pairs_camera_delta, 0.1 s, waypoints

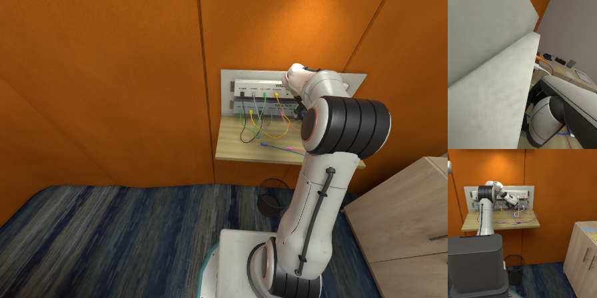R 424 -152 804, 3 50 87, 99 11 -10, 0, tips 24 56 154, 26 78 156, 9 64 89, -15 61 80, -31 59 73. Base. Camera 1418, 0 -67 -74

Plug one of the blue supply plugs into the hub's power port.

position x=+0 y=-4 z=-3 rotation rx=+2.4 ry=+0.4 rz=-0.3 thumb thumb_x=+1 thumb_y=+5 thumb_z=-2 index index_x=+1 index_y=-5 index_z=-2 middle middle_x=+0 middle_y=+0 middle_z=-1 ring ring_x=+0 ring_y=-1 ring_z=+0 little little_x=+1 little_y=+0 little_z=+0 | base forward=+0 left=+0 turn_left=+0.0
